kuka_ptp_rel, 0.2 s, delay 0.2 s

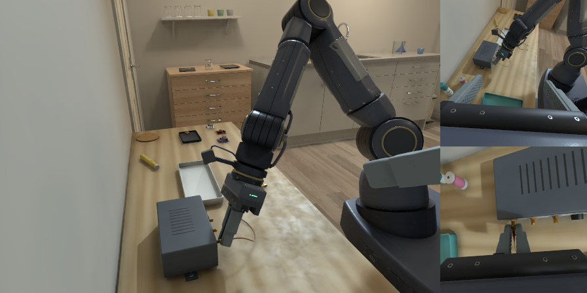R joints 25 26 34 120 116 -24 62, 475 -158 49, 43 21 -88, -5 -96 -26, 7. L joints -1 0 1 98 36 82 93, 376 112 332, 2 -83 -56, -99 -8 8, 110. Torso joints 448. Camera 606 258 431, -27 -88 -39, -95 30 -3

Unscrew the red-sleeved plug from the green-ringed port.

R: PTP_REL {A1 -10.48, A2 6.32, A3 -2.40, A4 -2.78, A5 -5.29, A6 -18.08, A7 4.19}
R: GRIP(0.3)
L: PTP_REL {A1 -0.04, A2 -0.13, A3 0.04, A4 -0.05, A5 -0.01, A6 0.09, A7 0.14}
SET_torso({t1 -0.8})
